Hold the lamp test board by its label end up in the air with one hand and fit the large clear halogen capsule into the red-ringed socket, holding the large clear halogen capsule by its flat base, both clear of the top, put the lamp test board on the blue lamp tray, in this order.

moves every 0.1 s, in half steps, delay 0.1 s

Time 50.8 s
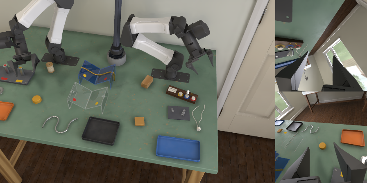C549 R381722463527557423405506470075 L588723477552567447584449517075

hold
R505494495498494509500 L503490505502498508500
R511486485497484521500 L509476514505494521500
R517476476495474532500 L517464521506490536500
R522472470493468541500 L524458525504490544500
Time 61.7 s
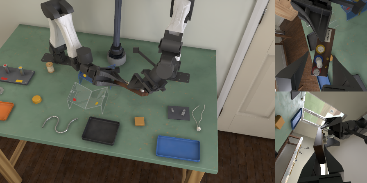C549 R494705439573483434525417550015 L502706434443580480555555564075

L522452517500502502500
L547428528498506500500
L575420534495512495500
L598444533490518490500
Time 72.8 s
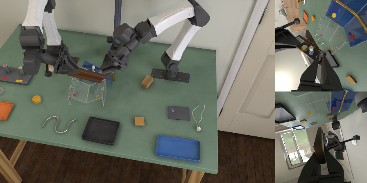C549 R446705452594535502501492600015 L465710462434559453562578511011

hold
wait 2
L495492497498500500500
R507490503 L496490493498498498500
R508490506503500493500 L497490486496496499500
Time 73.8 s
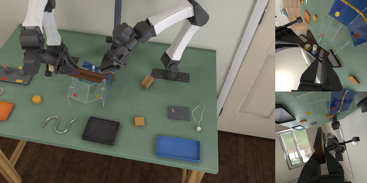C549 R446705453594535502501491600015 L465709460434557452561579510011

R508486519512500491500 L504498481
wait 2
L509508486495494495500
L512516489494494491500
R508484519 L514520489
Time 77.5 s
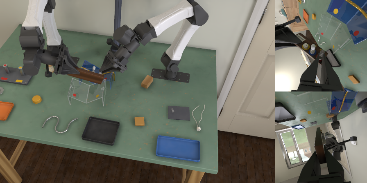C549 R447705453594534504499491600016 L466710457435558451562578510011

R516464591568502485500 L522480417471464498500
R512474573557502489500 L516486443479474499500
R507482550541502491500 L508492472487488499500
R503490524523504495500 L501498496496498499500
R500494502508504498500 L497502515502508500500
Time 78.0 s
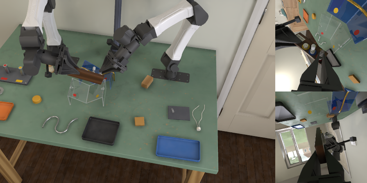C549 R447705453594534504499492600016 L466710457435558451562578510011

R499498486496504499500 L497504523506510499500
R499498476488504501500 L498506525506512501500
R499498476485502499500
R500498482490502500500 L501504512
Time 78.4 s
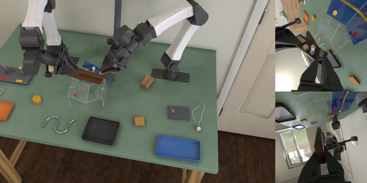C549 R446705452594534502501492600015 L465710460433559455562578509011

R504496499502500498500 L502500498498500500500
R505492515511500495500 L501496487494496499500
R506492519513500495500 L501494485494494499500
L501494485
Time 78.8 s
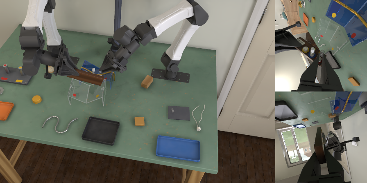C549 R446705450594534501501496600015 L465711460432559456562578509011

R505492513
hold
L498496492496498501500
L497496488491498498500
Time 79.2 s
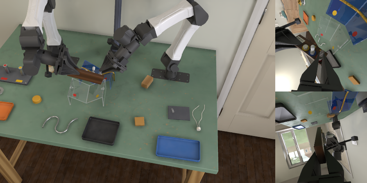C549 R446705452594534502501492600015 L465710459433559454562578509011

L498494482487496497500
R504490509505500495500 L499494478485494497500
R505490513509500494500 L502492471485492497500
R506488519513500493500 L503492467485490499500
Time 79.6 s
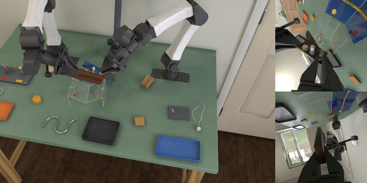C549 R446705452594534502501492600015 L465711459434559453564577507011

R508488525515500493500 L504490462486488501500
R508486527517500492500
R508488527 L503488467488488501500
L502490471
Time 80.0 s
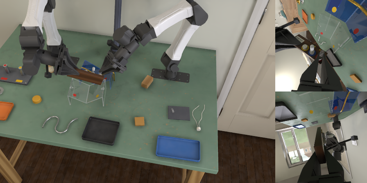C549 R446705452594534501501493600015 L466711458435558452564577506011

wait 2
R506492527520500496500 L500486471
R504494528 L498482472488488503500
R504494528520500498500 L497480470489488505500
R503494530 L497478468
R506492534523500495500 L498478464487486505500
R507488541527500494500 L501478459485484505500
R510486553537500492500 L504476446480478504500
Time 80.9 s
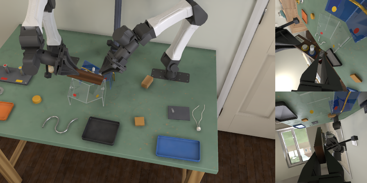C549 R446705451594534501501494600015 L465711457435559451564576506011

R513482565545498490500 L508474435478474503500
R513480567 L512480434478472501500
R513480567547500489500 L514484437479472499500
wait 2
R506490544534500494500 L504482464484484502500
R501498524520500498500 L498480482487494505500
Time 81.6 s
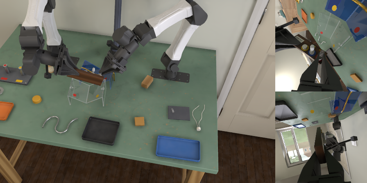C549 R446705451594534502500495600015 L466711456436559451565576506011

R501502522518500500500 L494474483485494507500
R502502526518500500500 L492470475484492510500
R503500532522500497500 L494470466484488510500
R505496540528500496500 L496470456482484510500
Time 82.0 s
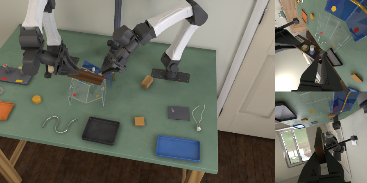C549 R446705451594534502500494600015 L466710457435558451565576505011

R508490552536500494500 L502470444479478509500
R510484563543500492500 L505470433477472507500
R511482565545500492500 L509476432476472503500
R511480565 L512482436478472501500
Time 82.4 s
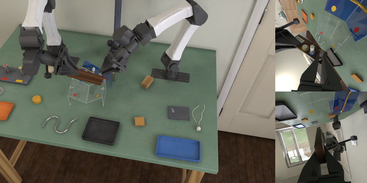C549 R446705452594534502500494600015 L466710457435558451565576505011

L513484440
R511482565547502491500 L513484440
R511482565
hold
R510482561545502492500 L512482444480474501500
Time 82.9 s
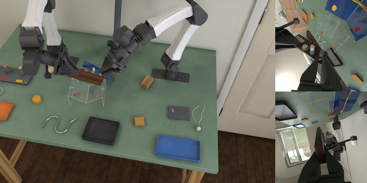C549 R446705452594534502500494600015 L466711456435558451564576505011

R505490542532502495500 L504480462486482503500
R503498522520502498500 L496476480492490508500
R503500522518502500500 L492470481490492510500
R504502526520502499500 L489466478489490513500
R505498532524500499500 L491466469487486513500
R507494539528500496500 L493466459484482512500
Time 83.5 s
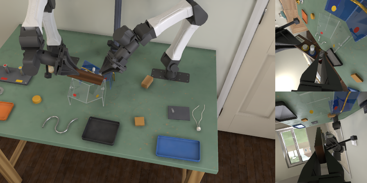C549 R446705452594534502500494600015 L466710457434558451564576505011

R510488551536500494500 L498466445479478509500
R510484563543500492500 L503468434477472507500
R511482565545500492500 L509474432478472503500
R510480563 L512482436478472501500
R510480563 L513482440
L511484442480474501500
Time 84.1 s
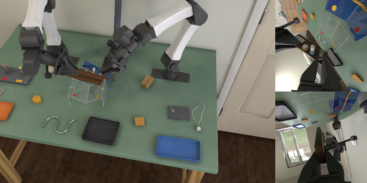C549 R447705452594534502500494600015 L466710456435558451564576505011

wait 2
R509486566 L505474441479474505500
R509490568548500493500 L501466440477474507500
R511486575554500492500 L504462429475470508500
R513480585561500490500 L510460416471464507500
R515474595567502489500 L516460406468460505500
R517470603573502488500 L520458399466456506500
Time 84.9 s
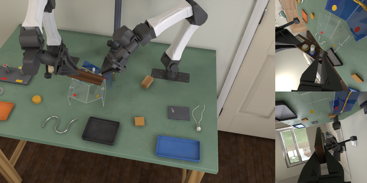C549 R446705452594534502500494600016 L466710456435558450564576505011

R515468603575502487500 L523462401466456504500
L523466404467456501500
R515468601 L524468406
hold
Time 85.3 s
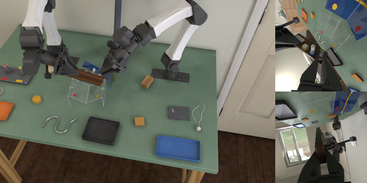C549 R447705452594534502499495600016 L466711455436558450565576506011

hold
R510478580561502490500 L514470433471470507500
R507488558546502494500 L505472458474482512500
R503494538532502497500 L501478477481490515500
R501498522520502498500 L495482489486494511500
R502498518518502498500 L493480487490494510500
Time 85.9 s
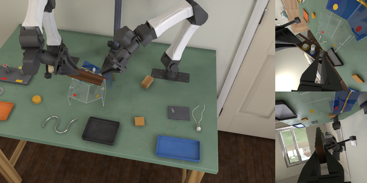C549 R446705452594534502500494600016 L466710456434555450562578504011

R502498520 L493476479490492509500
R506494534526502496500 L496476464485486507500
R509488549536502494500 L501474451481480506500
R512484561545500492500 L506474437479474505500
R512480573553500490500 L511472424474470504500
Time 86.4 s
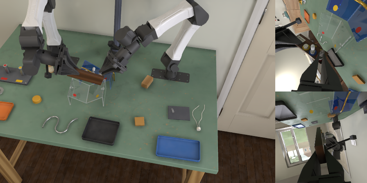C549 R446705452594534502500494600016 L466710457432554450562579503011

R515478583561500490500 L515466413472464504500
R515474595569500488500 L517462404468460505500
R515472603575502489500 L518458399466456506500
R516470607579502488500 L520456397464454506500
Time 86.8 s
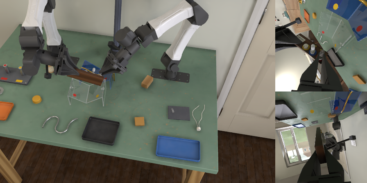C549 R447705452594534502499495600016 L466710455433554450562579503011

L520456399
R516468607
L521454401
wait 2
R511474592570502490500 L515456414470460513500
R508480582562502492500 L512458426473464516500
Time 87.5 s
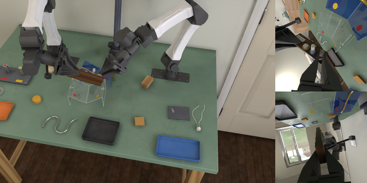C549 R447705452594534503499495600016 L466711455433555449562578503011

R509478586566502491500 L515458421473462516500
R511476596572502490500 L517458414473458514500
R513472604580502490500 L520456405470454511500
R515468611584502489500 L523454401467450509500
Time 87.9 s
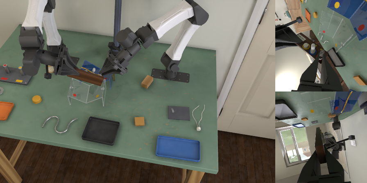C549 R447705452594533503499495600016 L466710454432552449559580502011

R516466615588502490500 L525452394465448508500
R517464621592502489500 L527450391463446508500
L528448389
hold
R515464620592504489500 L527448391463446508500
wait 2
R515464620
R514466616590504490500 L526450396465448510500
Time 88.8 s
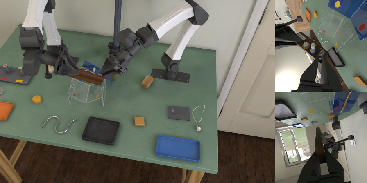C549 R447705453594533503498494600016 L466710454432552448559580503011

R510474596576504493500 L518460418471458509500
R507482574560504495500 L510472442479472507500
R503488549542504497500 L503480467487482505500
R499494525526504498500 L497488488493494504500
R498496502510504500500 L495494505498502502500
R496498482496504501500 L494498518503508503500
R498498480494504501500 L496500517504508501500
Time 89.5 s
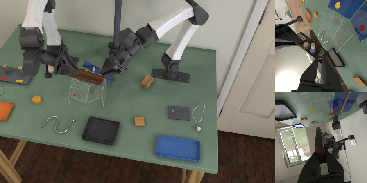C549 R446705452594534503499494600016 L466710455431552450559581502011

R498498484 L497500513
R502496500502502498500 L498496500500500502500
R505494511509500496500 L499490488497496503500
R505494515 L499490486495494503500
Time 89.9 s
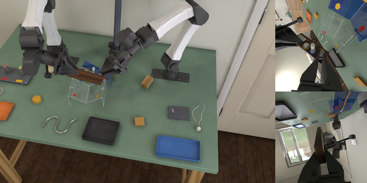C549 R446705451594534501501494600015 L465710456430552451559581502011

R505494515511500495500
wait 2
L499494496498498502514
L505496503500500500500
L516490509500498500500
L531480520
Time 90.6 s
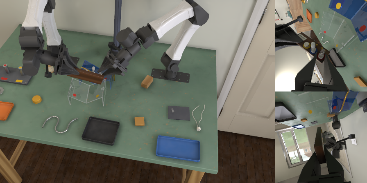C549 R446705452594534502501492600015 L465709456430551450558582501025

L549472546500496498500
R506496501505502497500 L561472568501494496540
R516510480511506502500 L569476560508484490540
R529528455518512508500 L572484527515472484529
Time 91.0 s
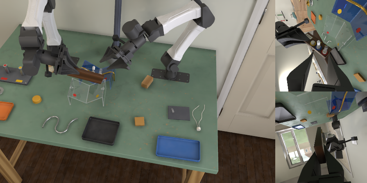C549 R446705452594534502501491600015 L470702463427546450554584498057

R544542424525520513500 L569492478522460479500
R556552401532528515500 L564500438527452475500
R569546390534536515500 L563508418529450475500
R581540385535542510500 L562510412532452476500
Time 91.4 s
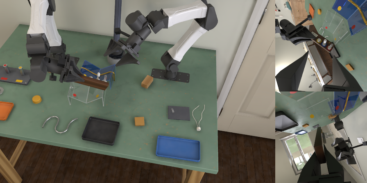C549 R453712445592539502507478597015 L477697461438554443558580514075

R591530387535548502500 L567508417532454480500
R600520389534552496500 L569504423533456484500
R608508396534552488500 L570502431534456488500
R612496399531552483500 L572502437535458490500
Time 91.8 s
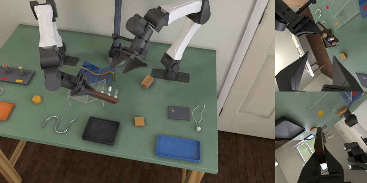C549 R466719432590544494525461589015 L486695445458565437557573538075

R615486408532550476500 L575502442535458492500
R614478417530548471500 L576502446534458494500
R615468427531546466500 L579500451534458496500
R613462435530542460500 L582500455534456498500
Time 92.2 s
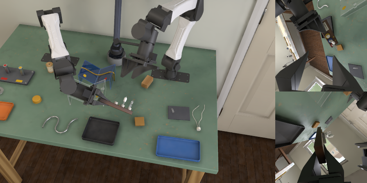C549 R482721422590540483538445574015 L497694433474574438548565559075

R610454444530538458500 L583500461534456498500
R604450452531534454500 L583502467535458500500
R598446461529530455500 L576506474533462503500
R588444470527526455500 L563510481530468504500
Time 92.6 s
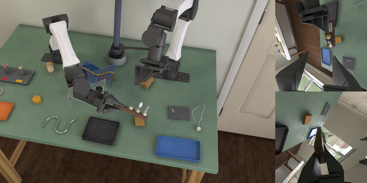C549 R497719416592529474539429558015 L510692424488582444532557576075

R570446476522522460500 L544516486521476503500
R553450482515516466500 L524522486515484505500
R536458486510512473500 L509532484
R524464488505508478500 L498540480505494503500
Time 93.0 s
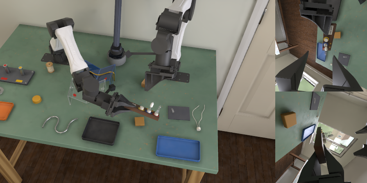C549 R507715415593519468532417545015 L517694420494587451521549584075

L491540477
L488530476498498502500
R506480492498504492500 L490518476
L491510479
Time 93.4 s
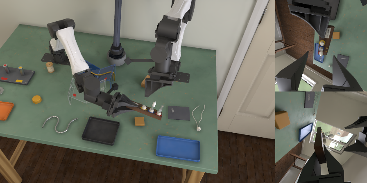C549 R509713414593515467529414542015 L517700419495589454520546586075

hold
hold
hold
hold
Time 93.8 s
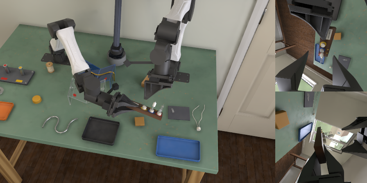C549 R509713414593514466529414542015 L516701417494588453520547586075

R503488495
hold
L499504494
L506526490500498510500
L513552487502498518500
L514570480503498524500
L504572474501500524500
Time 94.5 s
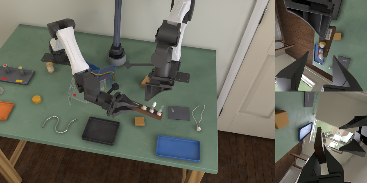C549 R509713414593514466529414542015 L518705417494589455517546587075

L490560465497500521500
L479548462494500518500
L477534464
L480522468
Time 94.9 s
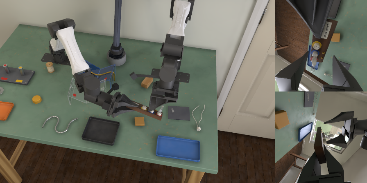C549 R509713414593514466529414542015 L520717415488590459512543590075

hold
L492502481
hold
hold
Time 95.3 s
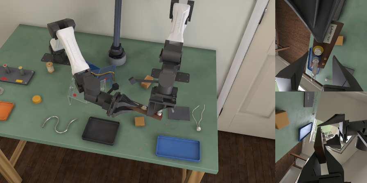C549 R509713414593514466529414542015 L518720412485589457511545589075

L495500495
L495500497498500502460
L495502497498500502460
L495500497498500502460
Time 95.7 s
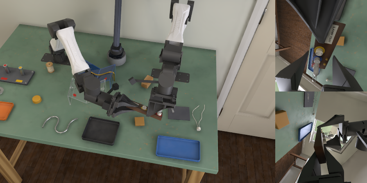C549 R509713414593514466529414542015 L518720411485588456511546588071

L495500497498500502460
L497498497498500502490
L497500497498500502490
L497500497498500502490
hold
L495498497
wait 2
R503486497497500495523
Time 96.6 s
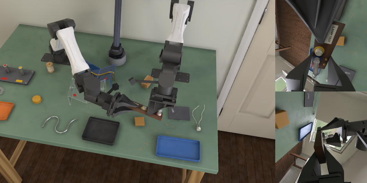C549 R509713414593514466529414542015 L518720411485588456511546588049

hold
hold
R502492498
R483490506
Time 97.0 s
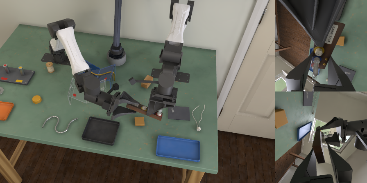C549 R509712413593513466528414543038 L518720411485588456511546588049

R451486519498498498500
R424480534 L505500495
R405472540495496497500 L523504491
R411472541493494495537 L539510475505502497500
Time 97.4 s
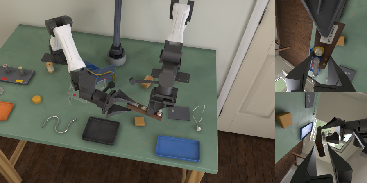C549 R502712415592514464529413541038 L519720411485588455510546588049

R426478537 L556514448516500488500
R449482528491494498500 L557516426526500480500
L554522414535500472500
R489488513 L553536418544500467500
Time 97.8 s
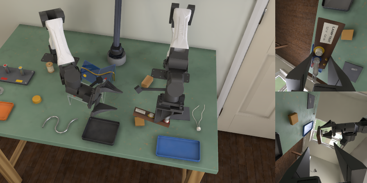C549 R490709420593513465528413541075 L526722401490591460510540591049

L554552432549500464500
L557564452553500463500
L555568473552500466500
L552562492547500471500
